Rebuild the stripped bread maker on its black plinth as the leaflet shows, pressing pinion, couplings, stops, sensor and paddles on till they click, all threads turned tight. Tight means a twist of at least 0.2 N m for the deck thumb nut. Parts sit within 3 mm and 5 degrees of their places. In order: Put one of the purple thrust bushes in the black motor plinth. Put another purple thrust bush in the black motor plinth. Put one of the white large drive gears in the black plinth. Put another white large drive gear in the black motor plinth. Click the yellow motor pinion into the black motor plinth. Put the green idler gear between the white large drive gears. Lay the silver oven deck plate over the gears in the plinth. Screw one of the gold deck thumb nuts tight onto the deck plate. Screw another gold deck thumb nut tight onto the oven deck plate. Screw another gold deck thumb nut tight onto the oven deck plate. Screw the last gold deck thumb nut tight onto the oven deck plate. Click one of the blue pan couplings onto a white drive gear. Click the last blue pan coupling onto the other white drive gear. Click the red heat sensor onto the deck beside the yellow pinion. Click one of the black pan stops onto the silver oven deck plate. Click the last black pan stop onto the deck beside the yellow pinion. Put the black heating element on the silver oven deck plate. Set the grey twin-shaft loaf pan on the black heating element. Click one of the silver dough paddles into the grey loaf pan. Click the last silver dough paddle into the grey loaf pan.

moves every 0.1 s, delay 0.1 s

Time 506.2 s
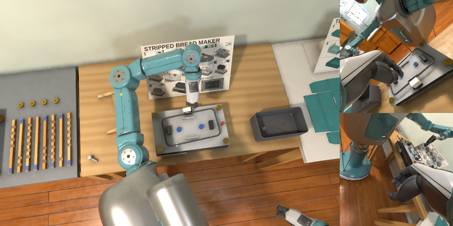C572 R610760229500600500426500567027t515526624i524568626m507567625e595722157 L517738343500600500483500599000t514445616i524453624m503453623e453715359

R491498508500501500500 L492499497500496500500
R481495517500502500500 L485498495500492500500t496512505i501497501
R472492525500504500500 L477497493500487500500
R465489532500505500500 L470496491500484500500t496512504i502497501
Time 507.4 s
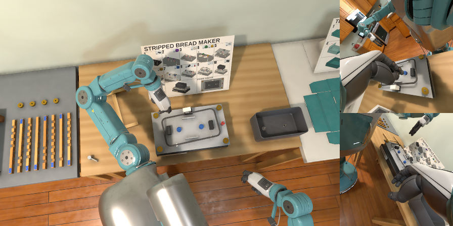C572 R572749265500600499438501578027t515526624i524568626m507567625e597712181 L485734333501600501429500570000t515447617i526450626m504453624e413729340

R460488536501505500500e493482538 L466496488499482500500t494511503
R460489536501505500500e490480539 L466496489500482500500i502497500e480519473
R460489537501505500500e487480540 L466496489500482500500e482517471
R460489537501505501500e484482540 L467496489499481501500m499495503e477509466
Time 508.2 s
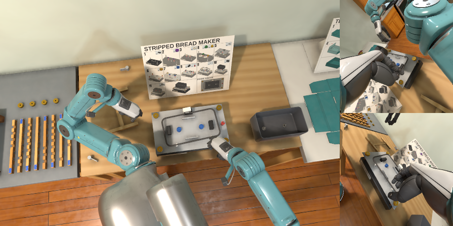C572 R538739296500600499450501587027t515526624i524568626m507567625e583697215 L456730323500600501403500522000t515449616i526451625m504453624e396740313

R463489534501505500500 L481497493499490500500
R468491528501504500500 L489499496500494501500
R477493521501503500500e477489518
R487496512e485489508 L500500500i503495501
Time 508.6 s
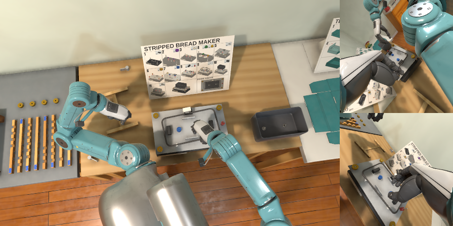C572 R523735309500600499456501590027t515526624i524568626m507567625e572692228 L449729321500600500400500509000t515449616i526451625m504453624e394741308

R495498505
hold
R501500500
hold
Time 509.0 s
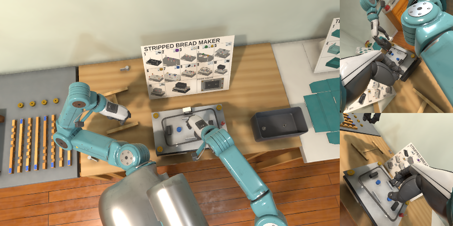C572 R521734311500600500457500590027t515526624i524568626m507567625e570691228 L449729321500600500400500509000t515449617i527451625m504453624e394741308

hold
Lt495509503
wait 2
R508500501500503500500
R517500503500506500500
R530500505500511500500 L500500500m500495502
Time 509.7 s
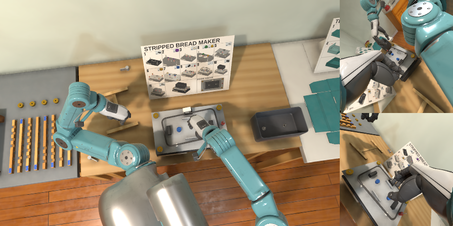C572 R525734312500600500460500592027t515526624i524568626m507567625e571691227 L449729321500600500400500509000t515449616i527451625m504453624e394741308

R541500506500515500500
R549500507500517500500
R551500508500518499500e506497491
R552500509500518499500e504496492
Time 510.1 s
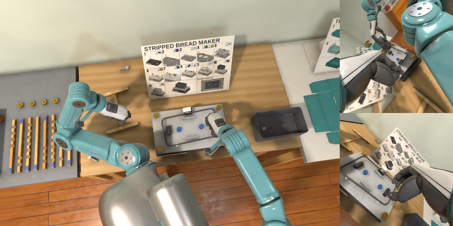C572 R544735314500600500483500599027t515526624i524568626m507567625e574691223 L449729321500600500400500509000t515449616i527451625m504453624e394741308

R552499509500518500500e504500495
R550499508500517500500e506509499
R545500507500516499500e505511501
R535500505500512499500e502505501
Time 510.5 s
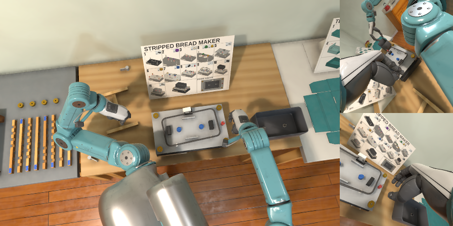C572 R565734318500600500508500600027t515526624i524568626m507567625e577693223 L449729321500600500400500509000t515449616i527451625m504453624e394741308

R523500503500508499500
R511500502500504499500
R503501501500502500500
hold
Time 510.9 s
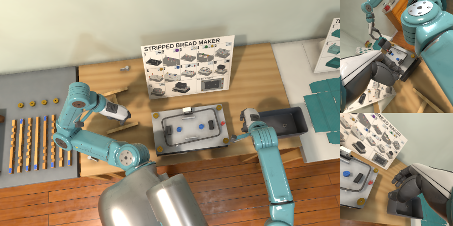C572 R571734318500600499516501599027t515526624i524568626m507567625e576694223 L449729321500600500400500509000t515449616i527451625m504453624e394741308

hold
hold
hold
hold
R493500499
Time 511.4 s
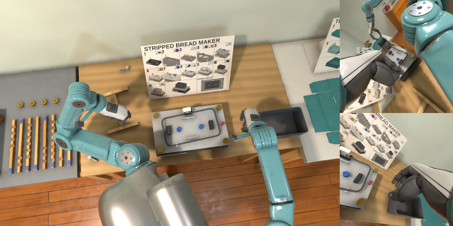C572 R571734318500600500516500599027t515526624i524568626m507567625e576693223 L449729321500600500400500509000t515449616i527451625m504453624e394741308

R485500498
R473499496
R463500494
R458500494501499500500e495493501
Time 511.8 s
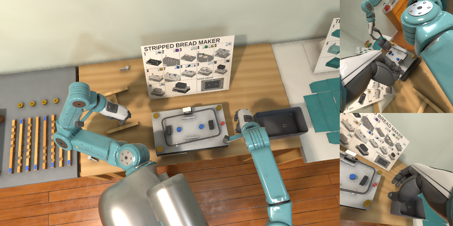C572 R561734317500600500516500599027t515526624i524568626m507567625e575691223 L449729321500600500400500509000t515449616i527451625m504453624e394741308

R460500494e495496503
R469500495
R479500497
R489499499
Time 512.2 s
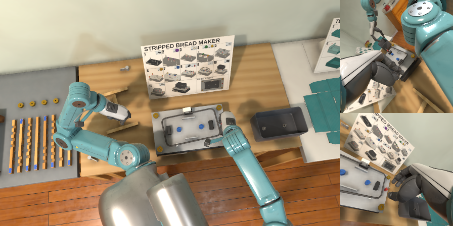C572 R547734315500600501515499599027t515526624i524568626m507567625e573689224 L449729321500600500400500509000t515449616i527451625m504453624e394741308

hold
hold
hold
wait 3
B500499503
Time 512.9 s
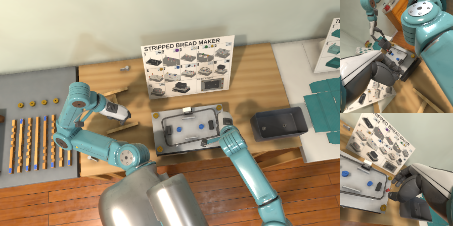C572 R546734315500600501515499599027t515526624i524568626m507567625e573689224 L449729321500600500400500509000t515449616i527451625m504453624e394741308

B500495510
B500489521
B500484533
B501479543
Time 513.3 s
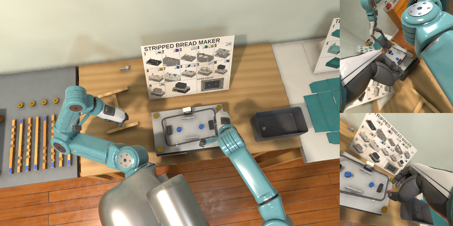C572 R542734316500600500509500600027t515526624i524568626m507567625e574689226 L445729316500600500400500503000t515449616i527451625m504453624e391741299

B501475552
B501471560
B502467567
R500500499 B502465572
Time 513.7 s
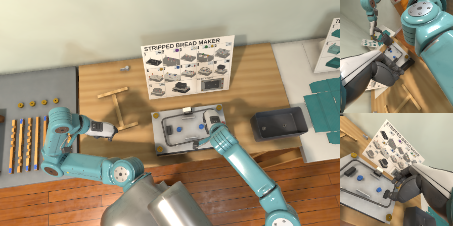C572 R531734316500600500491500600027t515526624i524568626m507567625e578689234 L435729299500600500401500485000t515449616i527451625m504453624e385741273

B502463575
B502463577
B502463577
B502463575
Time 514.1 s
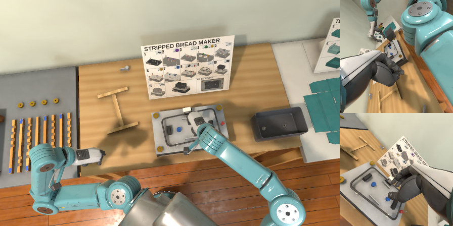C572 R516734314500600500469500595027t515526624i524568626m507567625e582689245 L427729275500600500407500463000t515449617i527450625m504453624e384741238

B502465572
B502467568
B502470561
B501474553
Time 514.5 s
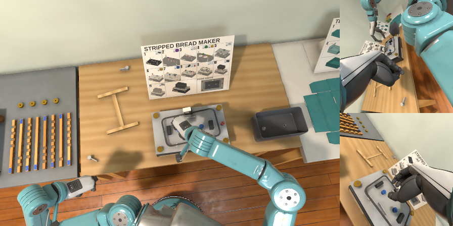C572 R504734309500600500449500586027t515526624i524568626m507567625e582689255 L425729253500600500417500444000t515450617i527450625m504453624e391741208

B501479544
B501484535
B500489524
B500494513
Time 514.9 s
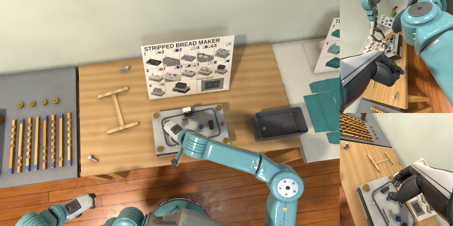C572 R498734306500600500440500580027t515526624i524568626m507567625e582689261 L426729241500600500424500435000t515450617i527450626m504453624e397741192

hold
hold
hold
hold
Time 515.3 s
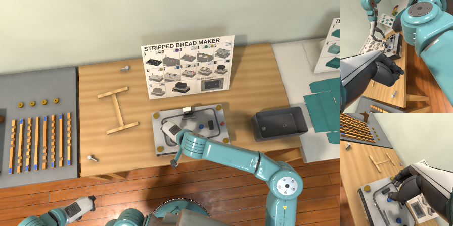C572 R498734306500600500440500580027t515526624i524568626m507567625e582689261 L426729240500600500424500435000t515450617i528450626m504453624e397741191

hold
hold
R503502506500502500500t500498500i500502500m500502500
R506505513500504500500
R511510524500508500500
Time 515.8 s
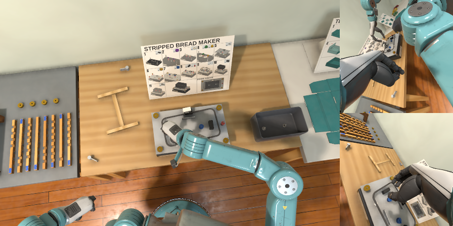C572 R499735307500600500441500581028t515525624i524569626m507568625e582689262 L426729240500600500424500435000t515450617i528450626m504453624e397741191

R515513533500510500500
R518516539500512500500e497520509 Li501497501
R520517542500514500500
R520517543500514500500e492523508
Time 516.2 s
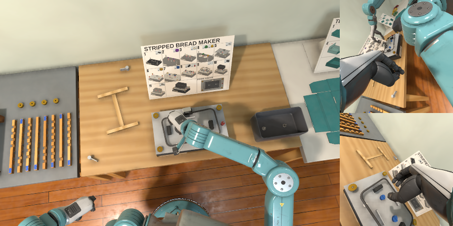C572 R505741321500600500454500589030t515524624i524570626m507569625e580697265 L426729240499600500424500435000t515450617i528449626m504453624e397741192

R520516542501514499500e489523507
R519516540501513499500e486521505 Li499500499m500496501
R517517536501512500500e484515504 Li498501499
R512515525501508500500 Lt494507503i498501499
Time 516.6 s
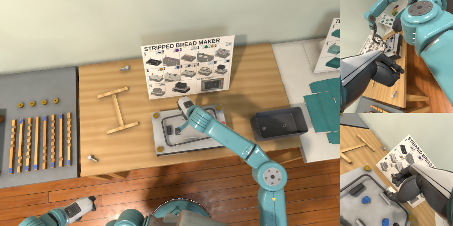C572 R514747339500600499473501596030t515524624i524570626m507569625e575705267 L426729240500600500424500435000t515451617i528448626m504452624e397741191

R506513513501504500500 Li499501500
R501507505 Lt494518505i500500501m500496503
Lt494516504
Li499501500m500496502
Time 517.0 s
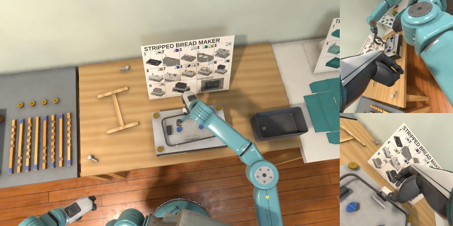C572 R516752344500600500478500598030t515524624i524570626m507569625e573707268 L426729240500600500424500435000t514457619i527448626m504451625e397741191

Lt498506501m501499500
Lt501503502
Lt502502502i499501500
Lt503497500i498504499m500504498
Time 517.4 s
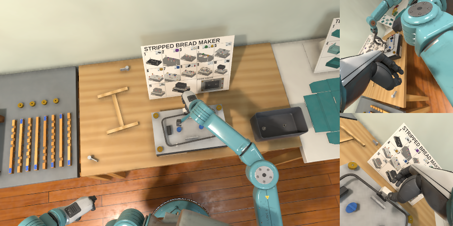C572 R516752344500600500478500598030t515524624i524570626m507569625e573707268 L426729240500600500424500435004t510468622i526449626m505448626e397741191

Lt505479492i495512495m499512493
Lt506466483i494518491m499518488
Lt506468482i495516490m500516489
Lt504479489i497511493m501510493
